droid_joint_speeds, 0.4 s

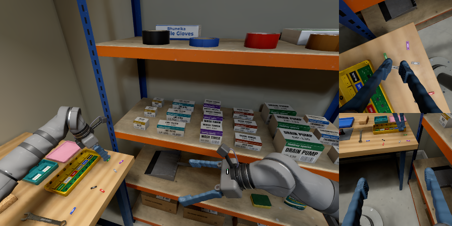R joints 32 63 -41 137 -122 53 -22, 438 -101 152, 39 75 -54, 91 -40 11, 124. L joints 61 35 -49 73 -144 106 -61, 672 245 60, 17 -27 -95, -81 -58 2, 16. Camera 110 -8 602, 86 -8 -50, -9 -100 0

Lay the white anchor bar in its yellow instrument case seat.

[0.00, 0.00, 0.00, 0.00, 0.00, 0.00, 0.00, 0.00, -0.05, 0.18, -0.07, 0.25, -0.06, -0.10, 0.85, 0.88]
